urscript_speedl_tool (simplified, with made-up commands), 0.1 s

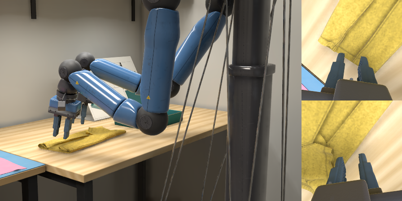R -277 346 1602, -15 99 -1, -96 -15 -23, 26. L -303 354 1423, -19 97 15, 97 21 -14, 26. Base. Camera 414, 0 17 99, 100 0 0

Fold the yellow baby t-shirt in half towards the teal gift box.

right: speedl(in_tool([0.044, 0.051, -0.005, 0.07, 0.04, -0.39]), a=5)
right: rq_move(185)
left: speedl(in_tool([-0.021, 0.034, -0.012, -0.02, 0.07, -0.67]), a=5)
left: rq_move(184)
set_base([0.000, 0.000, 0.00])
